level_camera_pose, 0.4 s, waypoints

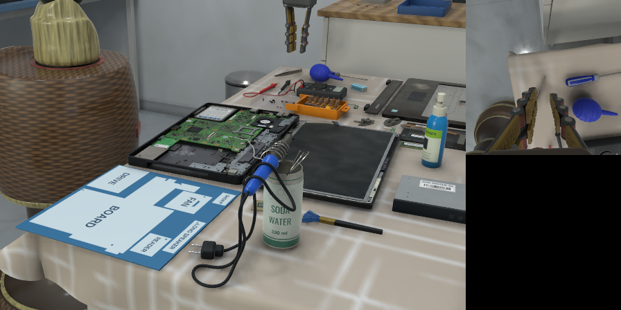R 198 370 1739, 0 100 1, 87 1 -50, 24. Base. Camera 457, 0 39 92, 100 -1 0
R549592685500600501587501450024 B500500500

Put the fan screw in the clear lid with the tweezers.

R548597685499600500562501422024
